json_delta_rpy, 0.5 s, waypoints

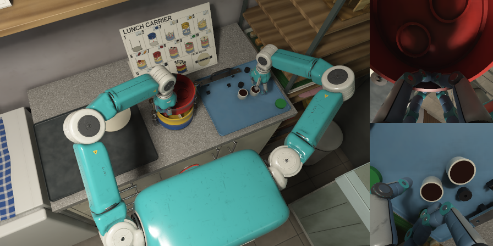R 451 -458 68, 0 -4 -100, 100 4 0, 79, tips 0 -46 124, -17 0 78, 0 46 123, 11 0 102. L 421 -10 193, 1 -2 -100, 3 -100 2, 2, tips 0 7 121, 7 0 122, 0 -9 122, -8 0 122. Base. Camera -93 126 1156, 40 -17 -90, -38 -93 0

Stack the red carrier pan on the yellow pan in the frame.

{"right": {"position": {"x": -0.6, "y": -0.4, "z": 0.9}, "grip": 0.61, "thumb": {"thumb_x": 0.0, "thumb_y": 3.0, "thumb_z": 0.0}, "index": {"index_x": -0.4, "index_y": 0.0, "index_z": 1.0}, "middle": {"middle_x": 0.0, "middle_y": -2.5, "middle_z": 0.0}, "ring": {"ring_x": 3.3, "ring_y": 0.0, "ring_z": -3.3}}, "left": {"position": {"x": -0.3, "y": -0.3, "z": -4.0}, "rotation": {"roll": -0.1, "pitch": -0.2, "yaw": 0.0}, "grip": 0.00, "thumb": {"thumb_x": -1.0, "thumb_y": -27.0, "thumb_z": -24.0}, "index": {"index_x": -39.0, "index_y": -1.0, "index_z": -47.0}, "middle": {"middle_x": -1.0, "middle_y": 40.0, "middle_z": -49.0}, "ring": {"ring_x": 41.0, "ring_y": -1.0, "ring_z": -48.0}}, "base": {"forward": -0.3, "left": 0.0, "turn_left": 0.0}}
